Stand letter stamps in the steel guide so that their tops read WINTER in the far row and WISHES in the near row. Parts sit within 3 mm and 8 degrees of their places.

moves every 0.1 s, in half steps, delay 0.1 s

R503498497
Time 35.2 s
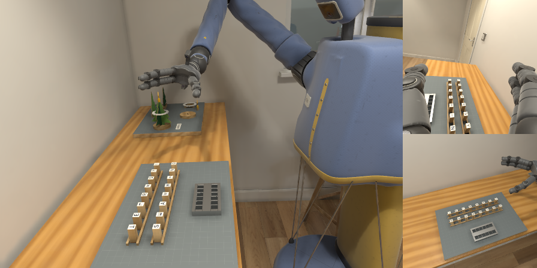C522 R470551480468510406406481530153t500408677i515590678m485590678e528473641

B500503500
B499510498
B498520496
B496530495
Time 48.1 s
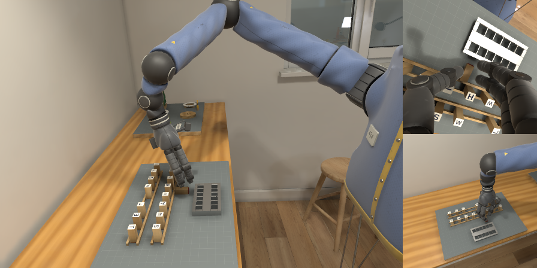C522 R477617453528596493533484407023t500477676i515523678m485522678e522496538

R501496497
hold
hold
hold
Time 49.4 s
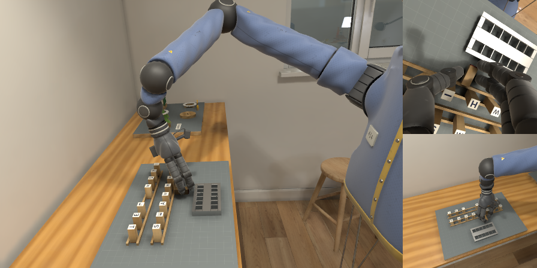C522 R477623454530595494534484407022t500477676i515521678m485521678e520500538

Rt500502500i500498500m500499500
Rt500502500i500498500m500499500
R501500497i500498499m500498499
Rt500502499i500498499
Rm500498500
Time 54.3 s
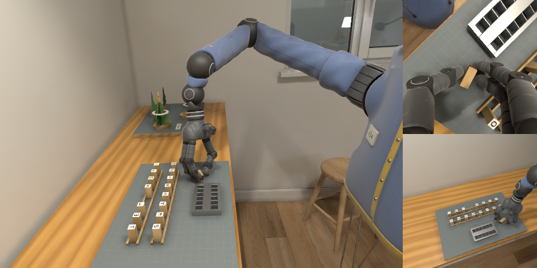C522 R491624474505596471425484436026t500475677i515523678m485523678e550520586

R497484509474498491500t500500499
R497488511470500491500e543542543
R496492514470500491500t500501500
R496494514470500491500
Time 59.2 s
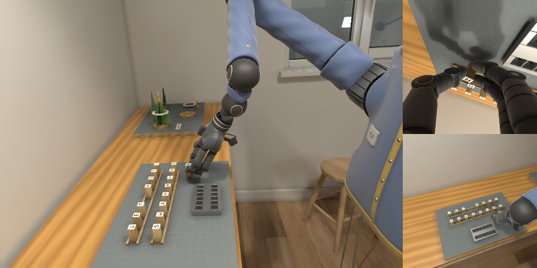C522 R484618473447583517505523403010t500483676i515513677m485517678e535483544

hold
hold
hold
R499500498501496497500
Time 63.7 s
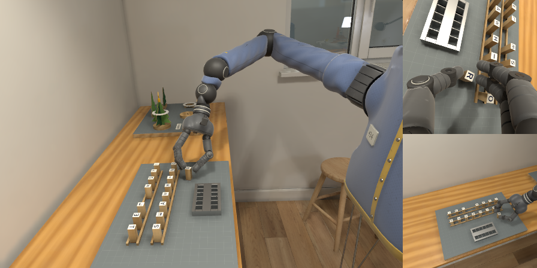C522 R482618473474578443407464493021t500478677i515521678m485521679e573532604

Rt500502499i500498499m500497499
Rt500500501i500499500m500499500
Rt500502500m500498500
Ri500498501m500498501
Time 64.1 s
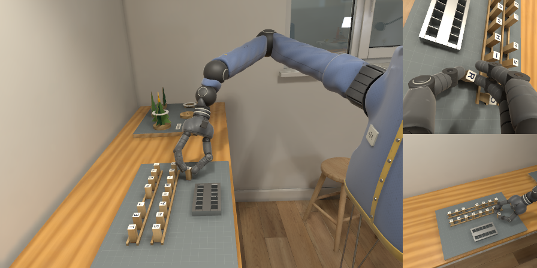C522 R482619473474578443407464493017t500480676i515519677m485518678e573532604

Rt500505500i500496501m500496500
Rm500496500
Rt500501500i500499500m500499500
R501498497t500502499i500499499m500497499
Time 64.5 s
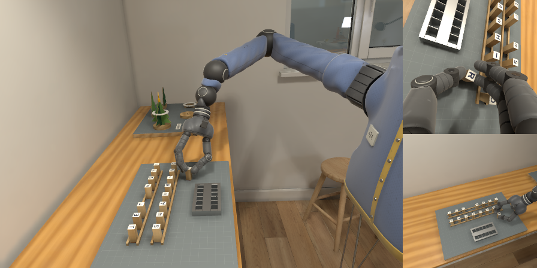C522 R482619473474578443407464493012t500482677i515516678m485517679e573532604

Rt500502498m500496498
Rt500504498i500497499m500494498
Rt500504499
Rm500495499
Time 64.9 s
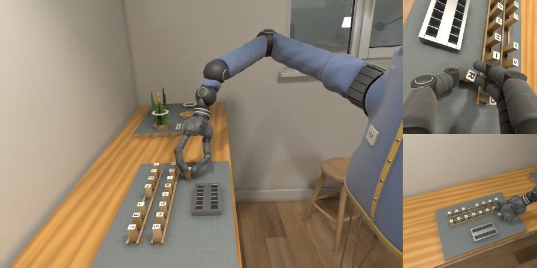C522 R482619473474578443407464493011t500482676i515514677m485516678e573532604

hold
R501494497
R501478497
R505460494
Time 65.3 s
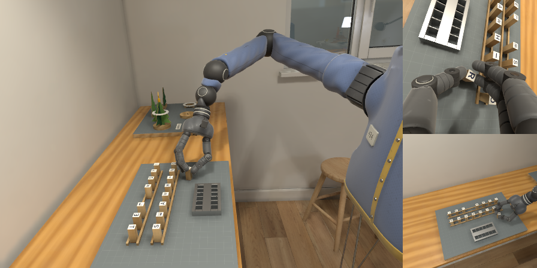C522 R482617473474578443407464493010t500483677i515513677m485517679e573532604

R514450477500492500500
R525450452500484500500e485472486
R539470425500474500500e465470475
R545492412501470502500e453480471
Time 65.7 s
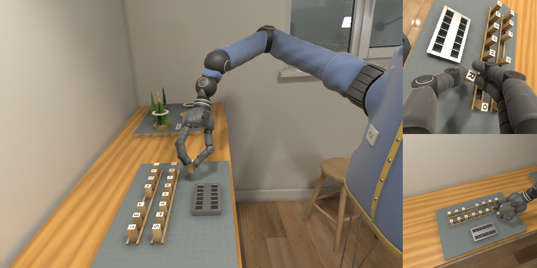C522 R487608463480578441408464483010t500483677i515513677m485517679e569526600

R536516434501476502500
R519526467500488500500
R509518489
R503508497
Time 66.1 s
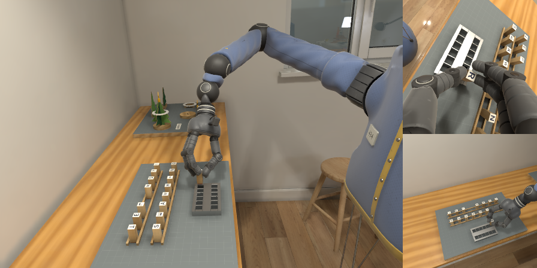C522 R492613454487578439411464473010t500483677i515513677m485517679e563525597

R502500499498498501500
R501498497
R501498497500500500500
hold
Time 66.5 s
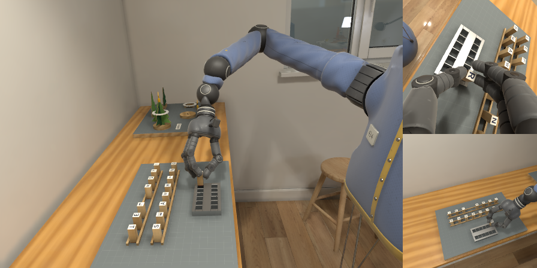C522 R492613454487578439411464472010t500483677i515513677m485517679e562526597

hold
R501500497503498501500
R501504497
R501508497
R501510497
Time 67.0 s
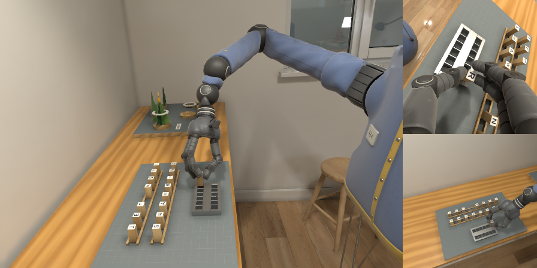C522 R492614454487578439411463471010t500483677i515513677m485517679e562526596

R501514497
R501516497
R502512499
R502508499e503502501
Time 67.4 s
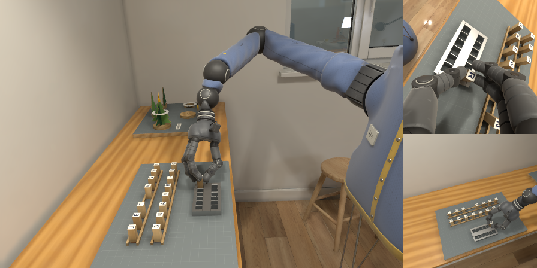C522 R492618454487578439411464471010t500483677i515513677m485517679e561528596

hold
hold
hold
R501498497
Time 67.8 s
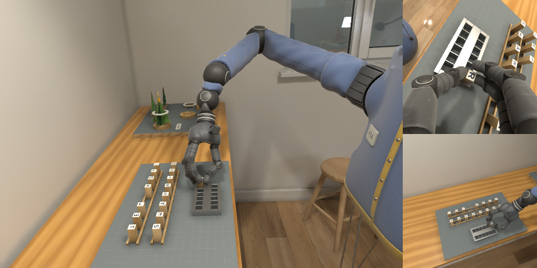C522 R492619454487578439411464471010t500483677i515513677m485517679e561527596

Rt500503499m500496499
Rt500501500m500499500
R501498497t500499500i500501500m500501500
Rt500498500i500503500m500502500
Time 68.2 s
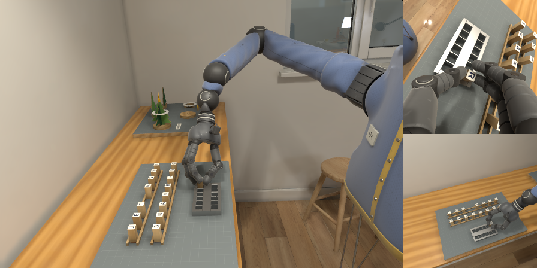C522 R492619454487578439411463471011t500482677i515513677m485517679e561527596

Rt500496500i500504500m500503500
Rt500496500i500505500m500504500
hold
R502496499i500503501
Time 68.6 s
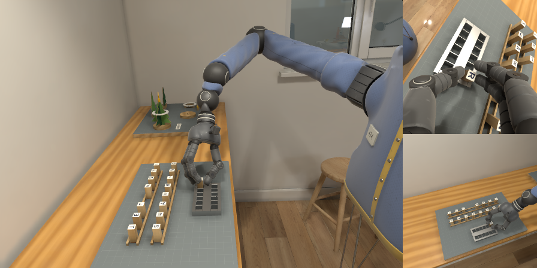C522 R492619454487578439411463471019t500478677i515518677m485521679e561527596

R502482499i500502501m500500499
R501462496t500499500i500503501m500500499
R488436483
R473422469499500498500e482462476
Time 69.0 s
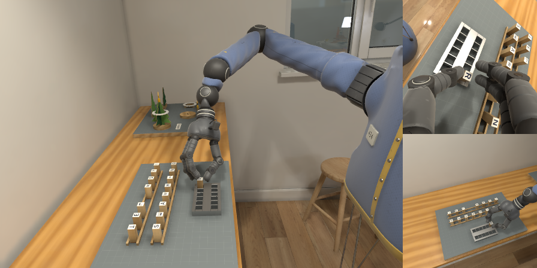C522 R491611453487578439411463472021t500477677i515520678m485521678e561525595

R446440444e450462455
R425472423497500497500e421476437
R415494412494500495500e410492428
R413500412495500497500e412502427
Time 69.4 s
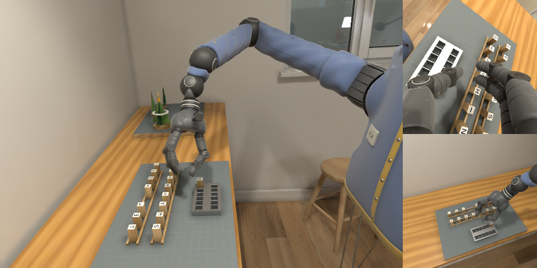C522 R476604438490578438410466472022t500477677i515521678m485522678e545518582

R416504413496502499500e418504425
R416510415496502499500e422510426
R419518417496502499500e424522427
R426526425496502499500e433528433
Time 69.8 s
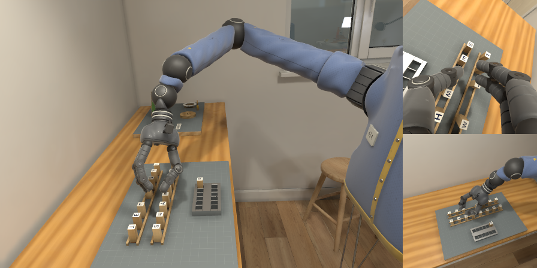C522 R457606419491576436410467473022t500477677i515521678m485522678e528519563

R450530449e454528456
R477528474496502501500e477526480
R494518494
R499504498
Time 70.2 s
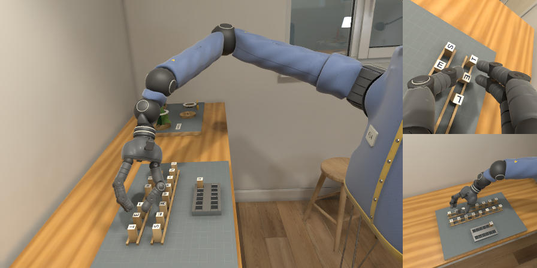C522 R450612412492575434409467474022t500477677i515521678m485522678e521522557

R501498497501500502500
hold
R501500497
R502508499
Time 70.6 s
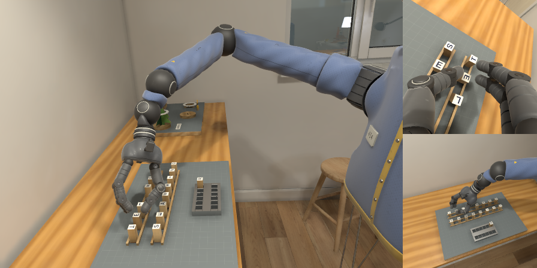C522 R450612412491575434409466474022t500477677i515521678m485522678e521522556

R501518497
R501524497
R501524497t500501500i500499500
R501516497t500504498i500497499m500497499
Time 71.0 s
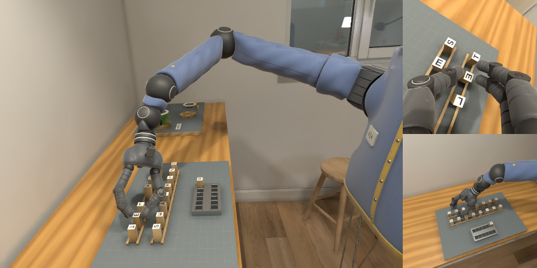C522 R450617412491575434409467474022t500477677i515521678m485522678e520526556

R501510497t500502500i500498500m500497500
Rt500503499i500498499m500498499
Rt500503500i500498500m500498500
Rt500501500i500499500m500499500
